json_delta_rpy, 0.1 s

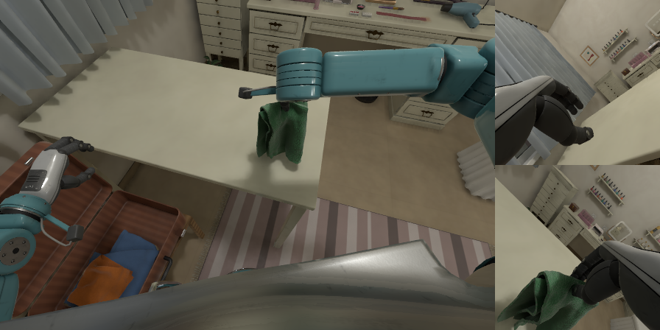R 514 -173 1025, 16 -6 -98, 91 -38 18, 3, tips 4 39 122, 20 53 124, 4 60 126. L 449 313 986, 69 -12 -71, -70 12 -70, 37, tips 15 -21 124, 21 -73 126, 4 -73 125. Base. Head -10 58. Camera 121 -12 1393, 52 -9 -85, -17 -99 0

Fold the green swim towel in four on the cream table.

{"right": {"position": {"x": 1.9, "y": 2.0, "z": 0.1}, "rotation": {"roll": 0.0, "pitch": 0.0, "yaw": 0.2}, "grip": 0.00}, "base": {"forward": -1.2, "left": 1.4, "turn_left": -0.3}}
